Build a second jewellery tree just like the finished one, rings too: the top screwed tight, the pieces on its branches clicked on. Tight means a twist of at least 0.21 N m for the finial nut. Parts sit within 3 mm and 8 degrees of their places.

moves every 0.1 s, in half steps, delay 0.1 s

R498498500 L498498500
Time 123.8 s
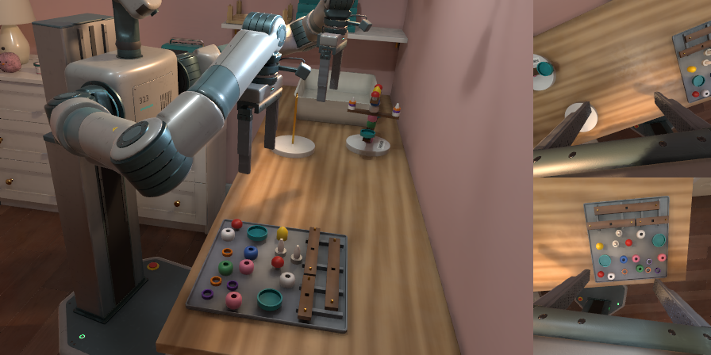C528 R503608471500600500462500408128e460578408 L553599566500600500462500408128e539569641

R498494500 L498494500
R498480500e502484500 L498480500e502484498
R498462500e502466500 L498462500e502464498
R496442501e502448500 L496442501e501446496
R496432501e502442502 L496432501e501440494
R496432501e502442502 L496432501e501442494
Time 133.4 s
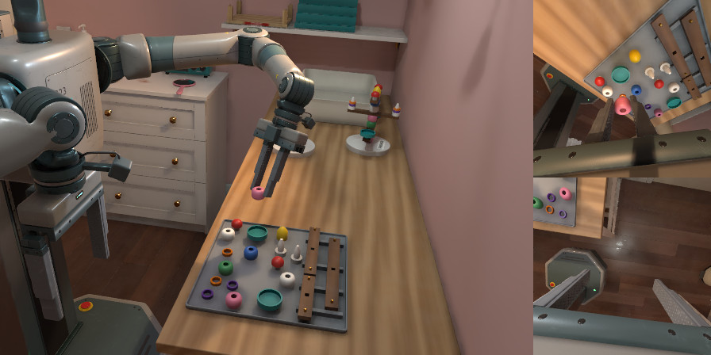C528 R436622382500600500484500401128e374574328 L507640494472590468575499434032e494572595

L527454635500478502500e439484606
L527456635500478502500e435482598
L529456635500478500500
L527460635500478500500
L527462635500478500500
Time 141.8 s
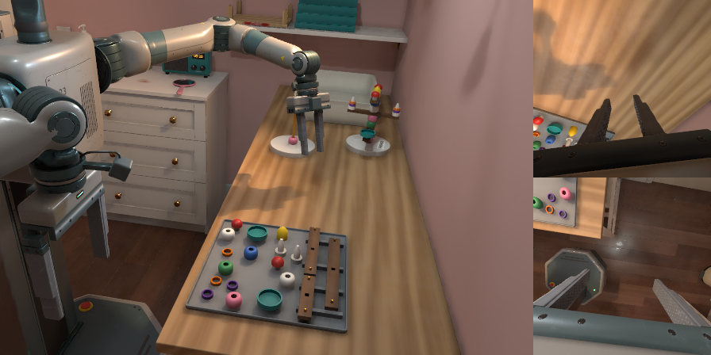C528 R436622383500600500484500401128e374575328 L546644556516595473586500551045e471571629

L491506362495478497500e558490435
L489508362495480497500e559492429
L487508362495480497500e560496423
L485512363495478497500e561498415
L481512363495478497500e558496411
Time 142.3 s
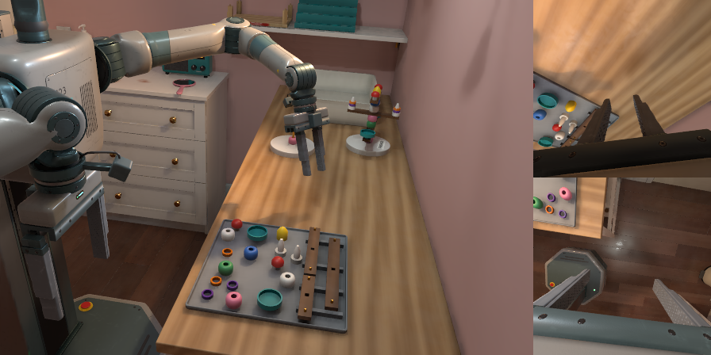C528 R436622382500600500484500401128e374574328 L544647526523594474577500564045e483569615

L479512364497478496500e558494401
L477512364497480496500
L475512364497480496500
L471514367495480497500
L470514367495478497500
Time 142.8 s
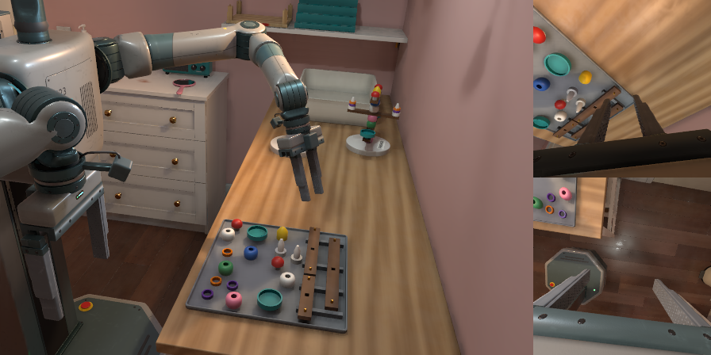C528 R436622382500600500484500401128e374574328 L540649500528593476567499574045e493569597

L468514370495478497500e538508378
L466516370497478496500
L462518371497480496500
L460520371497480496500
L458518373497480494500e513522360
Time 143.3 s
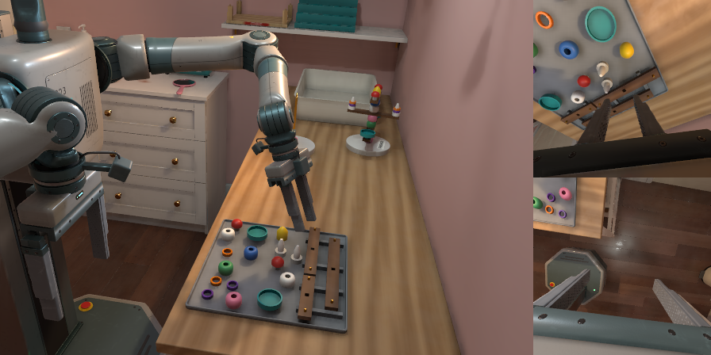C528 R436622382500600500484500401128e374574328 L533654469534592479553500585045e502572566

L457520377497480494500e505518361
L456520386497482496500
L464522407497486496500
L473518434498490498500
L484510464498494498500
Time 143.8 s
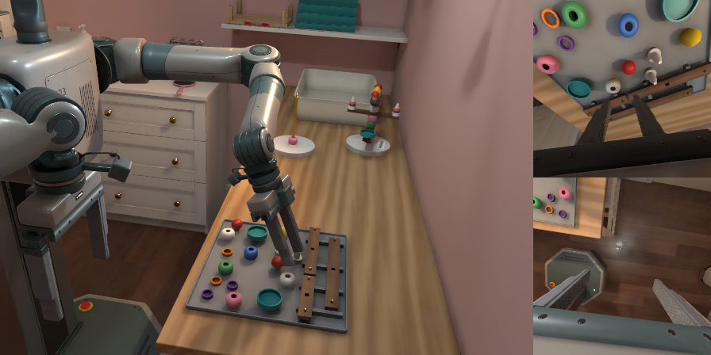C528 R436622382500600500484500401128e375574328 L525658446538591483542499591045e502576541

hold
hold
hold
hold
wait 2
L499500504
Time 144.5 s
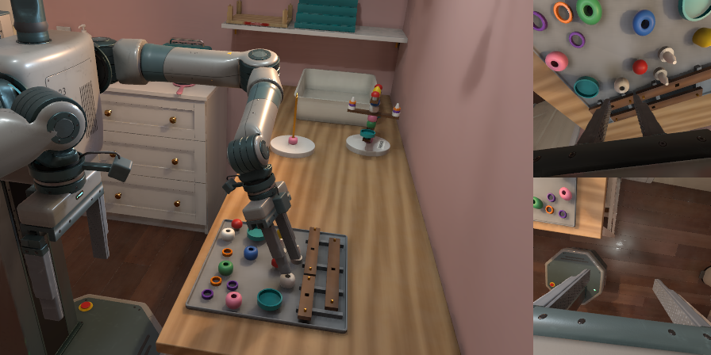C528 R436622382500600500484500401128e375574328 L524659444539591483541500591045e502577539

hold
hold
hold
L499510504500504500500
L499524504500508500500
L499548506500508500500
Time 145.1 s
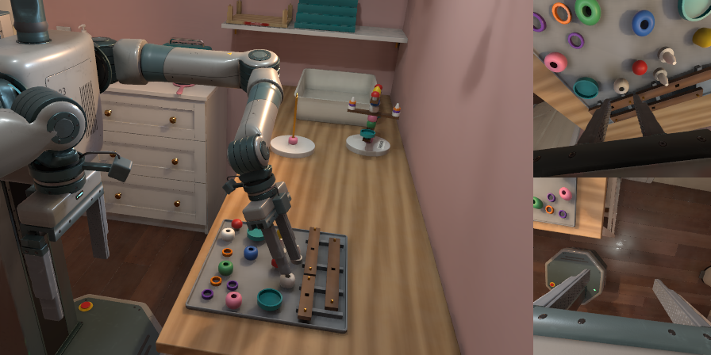C528 R436622382500600500484500401128e375574328 L524661445538591482543500590045e502578539

L501560504
L498560502
L498546502
L498526502
hold
